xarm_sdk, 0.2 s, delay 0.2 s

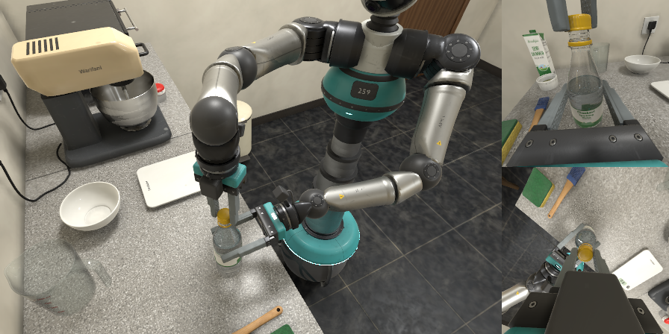R 547 -217 225, 0 1 -100, -11 -99 -1, 31. L 555 -226 121, 65 -75 -14, -76 -65 0, 60. Camera 861 -58 725, -65 -22 -72, -32 95 1
right.set_servo_cartesian([546.7, -216.6, 224.9, -179.6, -0.1, -6.1])
right.set_gripper_position(324)
left.set_servo_cartesian([554.8, -226.4, 120.8, -178.0, -82.0, -51.1])
left.set_gripper_position(641)

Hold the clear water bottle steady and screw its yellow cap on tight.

right.set_servo_cartesian([546.6, -217.0, 218.6, -179.5, 0.2, -6.1])
right.set_gripper_position(5)
left.set_servo_cartesian([554.4, -226.3, 119.7, -177.9, -81.7, -51.2])
left.set_gripper_position(535)
